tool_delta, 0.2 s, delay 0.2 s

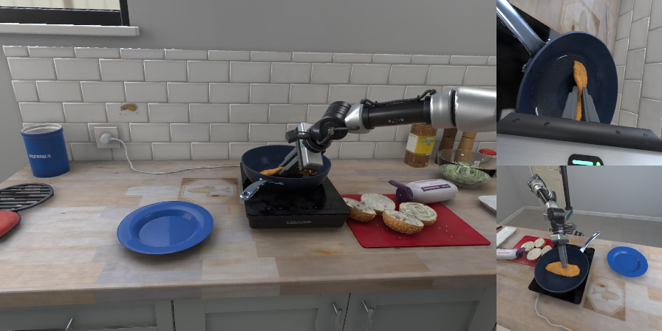R 119 390 897, -35 73 58, -7 -64 76, 10. Camera 487, 1 39 92, 100 -2 0

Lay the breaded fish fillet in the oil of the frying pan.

R500500500500500500521
